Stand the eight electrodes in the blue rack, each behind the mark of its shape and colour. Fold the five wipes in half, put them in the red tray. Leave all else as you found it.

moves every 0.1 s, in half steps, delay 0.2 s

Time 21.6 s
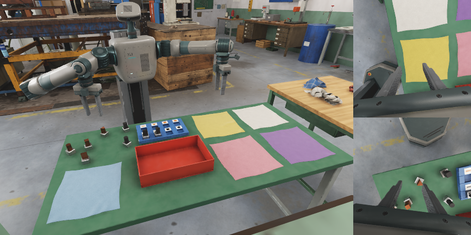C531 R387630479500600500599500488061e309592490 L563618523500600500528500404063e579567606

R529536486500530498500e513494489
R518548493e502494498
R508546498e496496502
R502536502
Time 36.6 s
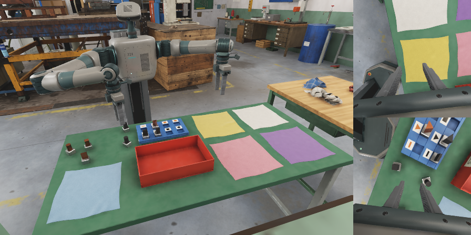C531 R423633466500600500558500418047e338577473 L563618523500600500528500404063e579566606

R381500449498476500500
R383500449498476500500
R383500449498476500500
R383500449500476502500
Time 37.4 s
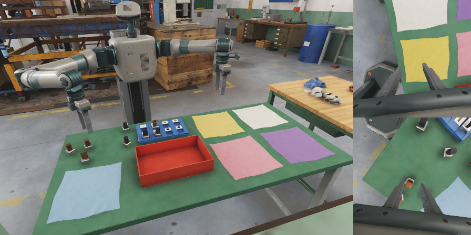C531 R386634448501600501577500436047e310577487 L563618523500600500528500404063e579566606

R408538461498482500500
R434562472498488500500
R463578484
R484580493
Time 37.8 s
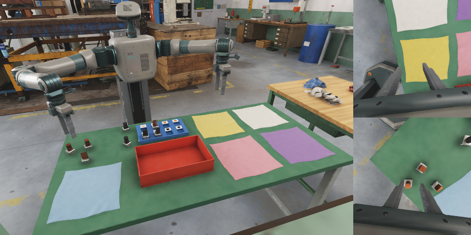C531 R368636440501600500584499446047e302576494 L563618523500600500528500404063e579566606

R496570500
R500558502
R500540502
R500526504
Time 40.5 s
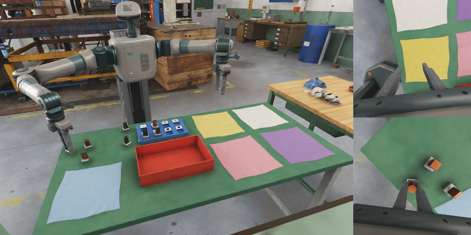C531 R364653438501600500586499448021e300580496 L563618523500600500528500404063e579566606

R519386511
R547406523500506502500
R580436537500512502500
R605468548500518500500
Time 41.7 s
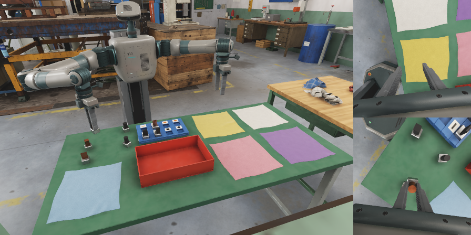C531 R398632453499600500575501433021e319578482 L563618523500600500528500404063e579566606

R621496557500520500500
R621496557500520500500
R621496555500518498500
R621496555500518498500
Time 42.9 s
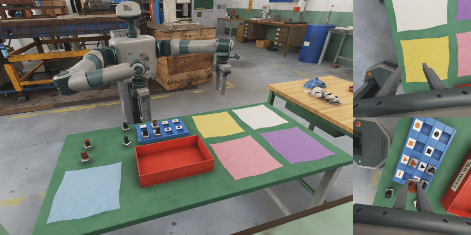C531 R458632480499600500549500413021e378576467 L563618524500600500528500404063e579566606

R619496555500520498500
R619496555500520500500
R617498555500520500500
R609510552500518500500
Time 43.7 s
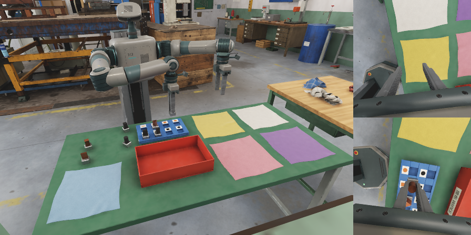C531 R493633496498600501531501405021e412576474 L563618524500600500528500404063e579566606

R500558502
R498542502
R498526502
R498514502
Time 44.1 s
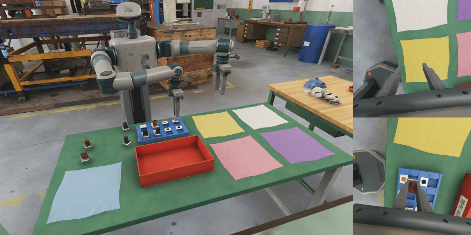C531 R498644498499600500529500404021e416583476 L563618523500600500528500404063e579566606

hold
hold
hold
R496496500
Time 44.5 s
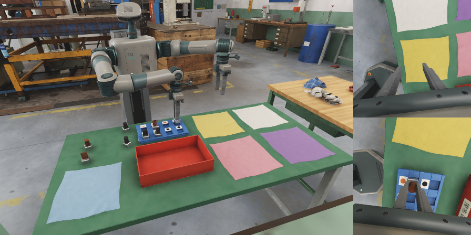C531 R498647498499600500529500404021e416584477 L563618524500600500528500404063e579566606

hold
hold
hold
hold
R494498500
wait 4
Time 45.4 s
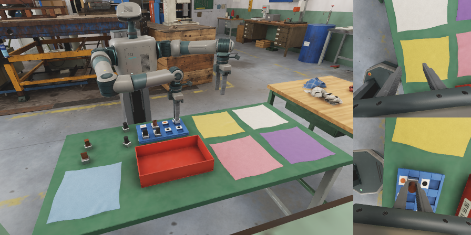C531 R498647498499600500529500404021e415584476 L563618524500600500528500404063e579566606

hold
R498498498
R498500496
R498502494
R498506496
R498508498
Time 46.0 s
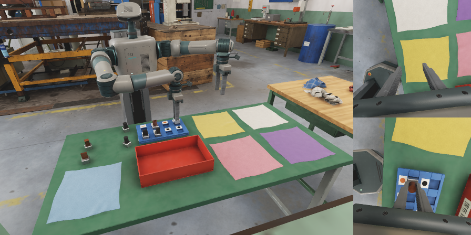C531 R497647497499600500529500404021e415584476 L563618524500600500528500404063e579566606

R498512500
R498512502
R498514502
R498512502
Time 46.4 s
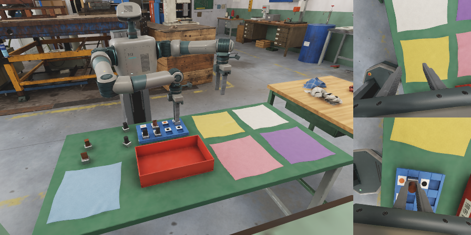C531 R498649497499600500529500404021e415585476 L563618524500600500528500404063e579566606

R496512500
R496512500
R496514500
R498514500
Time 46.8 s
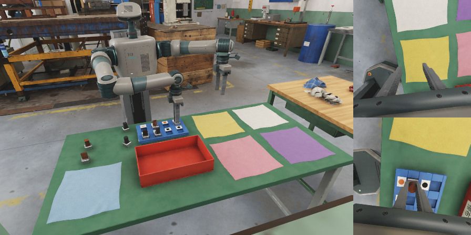C531 R498652497499600500529500404021e415586476 L563618524500600500528500404063e579566606

R498498500
hold
hold
hold
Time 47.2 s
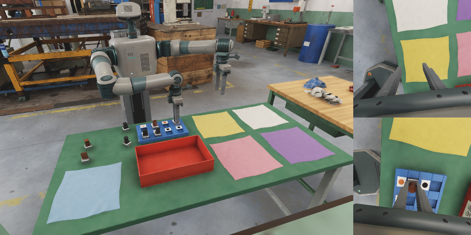C531 R498652497500600500529500404021e415587476 L563618524500600500528500404063e579566606

hold
hold
R496498502500500500523
hold
R496488502
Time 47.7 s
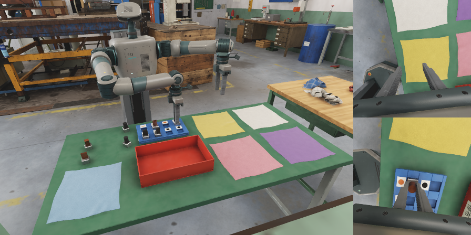C531 R498652497500600500529500404021e415587476 L563618524500600500528500404063e579566606

R498476500
R498454500
R498438500
R498438502
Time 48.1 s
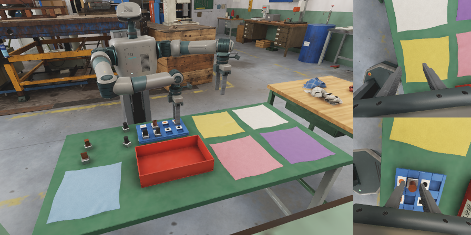C531 R498650497499600500529500404044e415586476 L563618524500600500528500404063e579566606

R498448502
hold
R498482500
hold
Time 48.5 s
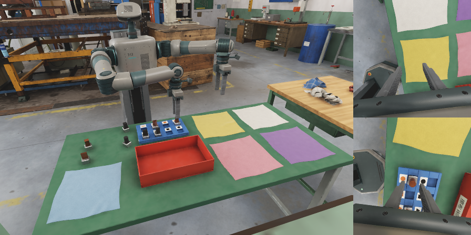C531 R498641497499600500529500404044e415581476 L563618524500600500528500404063e579566606

hold
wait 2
R488496495500498500500
R477490487500494500500
R456480474500488500500
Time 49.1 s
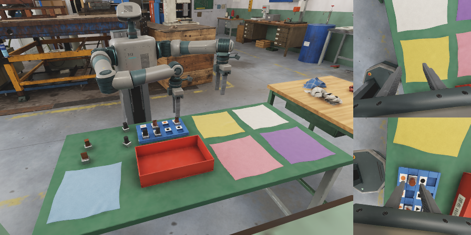C531 R498640497499600500529500404044e415580476 L563618524500600500528500404063e579566606

R438472461500482500504
R417466447500476500500
R402466435500470500500
R392472428500468500500
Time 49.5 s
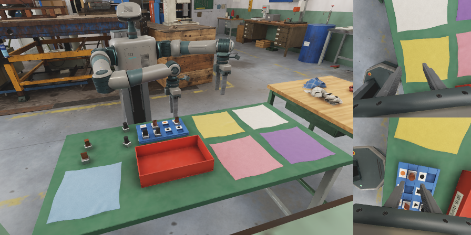C531 R491637493499600500535500406048e407578473 L563618524500600500528500404063e579566606

R386480426502464500500
R384488427502464500500
R384496425500464500500
R384500427500464500500
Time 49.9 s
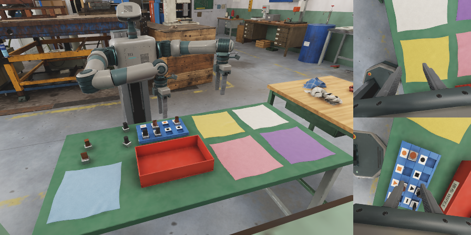C531 R475633481500600500551500414048e389576468 L563618524500600500528500404063e579566606

R384502425500466500500
R384500425500466500500
R385502424500466500500
R385504424500464500500
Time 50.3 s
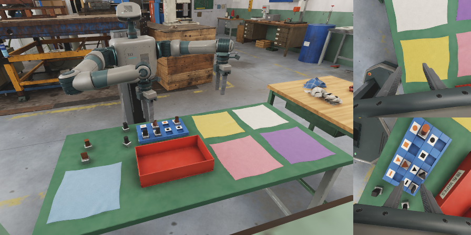C531 R459633471500600500565500424048e375577467 L563618524500600500528500404063e579566606

R390510428500464502500
R404534439500470502500
R427560456500478502500
R456580474
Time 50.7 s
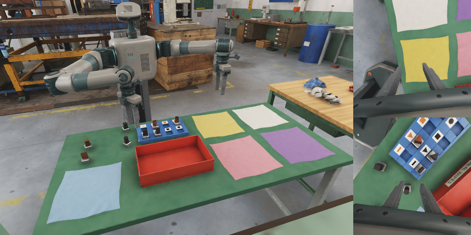C531 R442634458501600500579500438048e357577468 L563618523500600500528500404063e579566606

R477584489
R492574496498498500500
R496562500
R498544502
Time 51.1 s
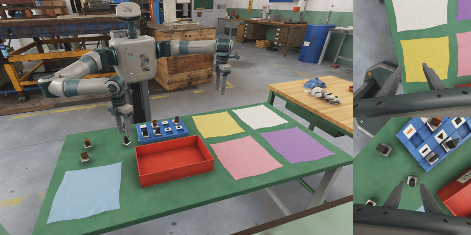C531 R433645452500600501584501446048e349583470 L563618523500600500528500404063e579566606

R500528502
R500514502
hold
hold
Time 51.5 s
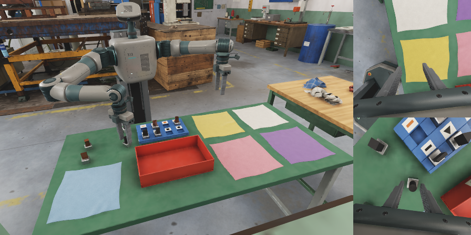C531 R432653452500600500584500446048e349587470 L563618523500600500528500404063e579566606

hold
R498498502500500500460
R498498502500500500460
R498498502500500500460
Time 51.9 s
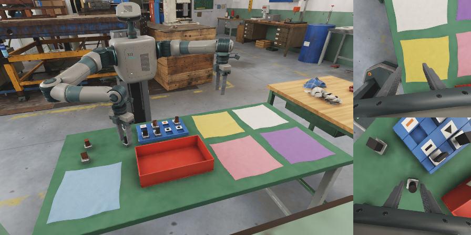C531 R432654452500600500584500446048e349587471 L563618523500600500528500404063e579566606

R498498502500500500479
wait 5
R500498502e506494498
hold
hold
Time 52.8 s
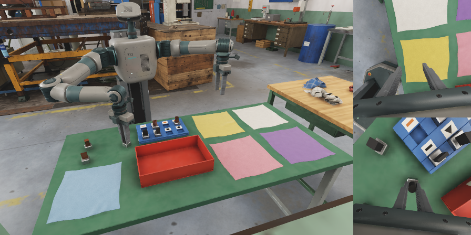C531 R432654452500600500584500446021e349587471 L563618523500600500528500404063e579566606

hold
hold
R500488502
R500474502
R500446502
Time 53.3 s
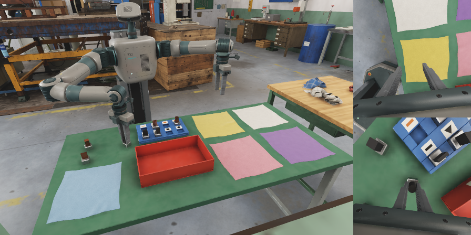C531 R432654452500600500584500446021e349586470 L563618523500600500528500404063e579566606

R502420502
R508396506
R521386509500504500500
R553408521500514500500
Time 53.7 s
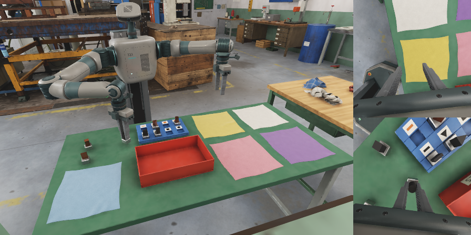C531 R433646452500600500584500446021e349583470 L563618523500600500528500404063e579566606

R586440531500526500500
R613470542500534500500
R625486545500536500500
R629492549500536500500
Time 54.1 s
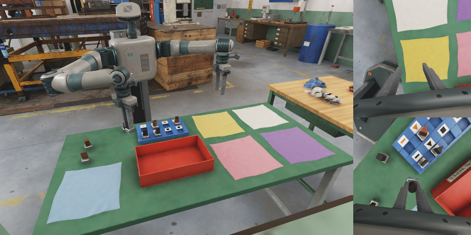C531 R441633455500600500580500440021e356577468 L563618523500600500528500404063e579566606

R629494549500536498500
R629494549498538498500e624492505
R627494549498538498500
R627494549498538498500
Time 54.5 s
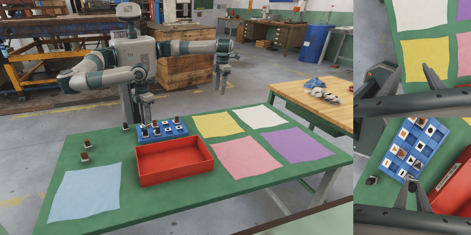C531 R462632463499600501566501425021e375576467 L563618523500600500528500404063e579566606

R627496549500536500500
R629496549500536498500
R627498547500536498500
R617508543498534498500
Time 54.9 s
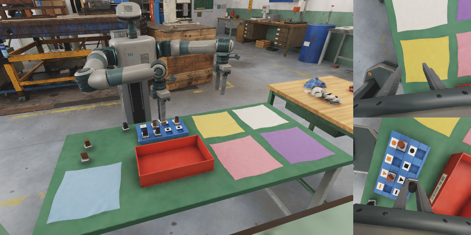C531 R482631470499600500549500413021e395575469 L563618524500600500528500404063e579566606

R600522538498530498500
R570544528500520498500
R537562516500512498500
R512566507
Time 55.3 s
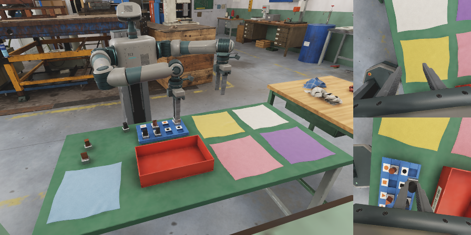C531 R501633477499600500532500405021e414575475 L563618524500600500528500404063e579566606

R500560502
R498542500
R498528502
R498514502
